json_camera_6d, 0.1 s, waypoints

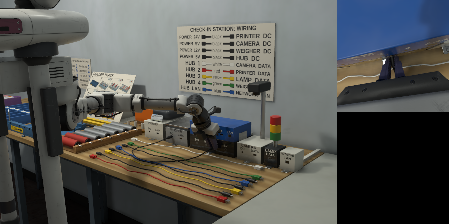R 187 143 1606, 38 75 54, 72 13 -68, 11. Base. Camera 523, -4 -98 -21
{"arm": {"position": [0.187, 0.143, 1.606], "rotation": [0.579, -0.649, 0.493, 0.722, 0.127, -0.680], "gripper": 0.011}, "base": [0.000, 0.000, 0.000]}

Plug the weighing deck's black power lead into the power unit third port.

{"arm": {"position": [0.186, 0.143, 1.606], "rotation": [0.581, -0.645, 0.496, 0.721, 0.124, -0.682], "gripper": 0.021}, "base": [0.000, -0.001, 0.001]}
